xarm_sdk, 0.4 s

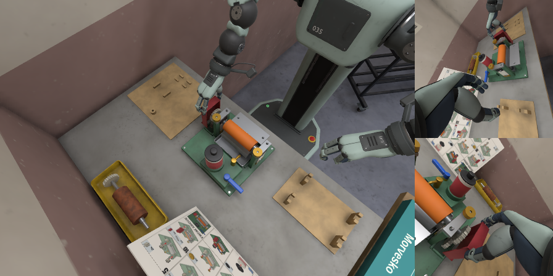R 519 -129 147, 1 -1 -100, 100 1 1, 64, tips 13 2 105, 20 79 107, 5 77 105, -9 35 47. L 447 240 235, 1 0 -100, -71 71 -1, 45, tips 12 -10 104, 20 -68 105, 5 -68 105, -8 -34 55. Base. Camera 779 166 715, -26 -34 -90, -72 69 -5
right.set_servo_cartesian([518.9, -129.3, 146.6, 179.3, 0.3, 90.8])
right.set_gripper_position(671)
right.move_thumb(13.2, 1.8, 105.0)
right.move_index(19.6, 79.0, 107.1)
right.move_middle(5.0, 77.1, 105.3)
right.move_ring(-8.9, 35.5, 47.3)
left.set_servo_cartesian([446.8, 240.3, 235.1, -179.6, 0.5, -134.9])
left.set_gripper_position(473)
left.move_thumb(12.4, -10.4, 104.1)
left.move_index(19.6, -67.7, 105.0)
left.move_middle(5.1, -67.8, 105.2)
left.move_ring(-8.3, -33.8, 55.1)
base.move(0.0, 0.0, 0.0)

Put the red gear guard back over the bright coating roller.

right.set_servo_cartesian([519.1, -124.3, 146.9, 179.3, 0.3, 90.8])
right.set_gripper_position(515)
right.move_thumb(12.5, 17.6, 105.0)
right.move_index(19.5, 76.1, 107.6)
right.move_middle(5.0, 63.8, 104.0)
right.move_ring(-8.9, 35.5, 47.2)
left.set_servo_cartesian([446.8, 240.5, 235.1, -179.6, 0.4, -134.9])
left.set_gripper_position(474)
left.move_thumb(12.3, -10.5, 104.1)
left.move_index(19.6, -67.3, 105.0)
left.move_middle(5.1, -67.6, 105.1)
left.move_ring(-8.2, -33.9, 54.8)
